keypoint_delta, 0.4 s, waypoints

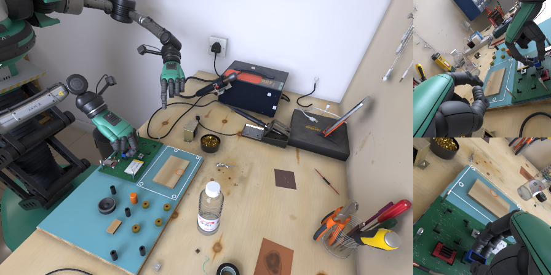R -206 512 534, 0 100 -1, 93 0 -37, 9, tips 15 36 124, 24 59 125, 7 61 125, -10 43 56, -22 42 51. L -96 445 706, 5 93 -35, -12 35 93, 0, tips 32 -78 95, 29 -110 121, 6 -41 64, -10 -37 59, -22 -37 54. Base. Camera 558, 5 64 77, 100 -7 0

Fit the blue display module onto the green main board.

R500503500509501496492501503t501513495i499493498m500495498r500500500l500500500 L500500500t500500499i500500500m500500500r500500500l500500501
